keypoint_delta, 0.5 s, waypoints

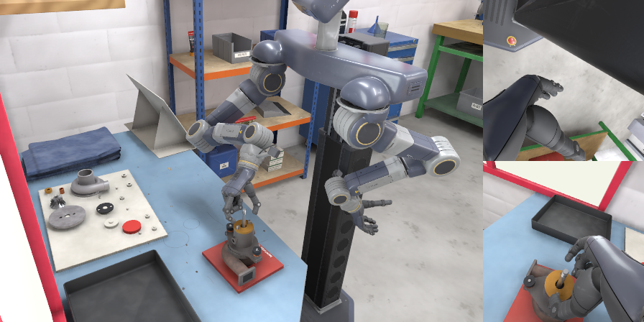R 29 695 880, 24 91 -33, -82 0 -57, 40, tips 15 9 117, 15 84 117, 6 44 73, -10 40 64, -22 40 58. L 497 809 1062, 98 14 13, 17 -96 -23, 96, tips 15 12 123, 21 -106 124, 4 -106 125, -13 -107 122, -28 -104 102. Base. Camera 869, 2 50 86, 100 -3 0

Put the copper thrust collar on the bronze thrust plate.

R463430518497500497504500502t500500500i500499500m500500500r500500502l501500502 L500500500 B500500500
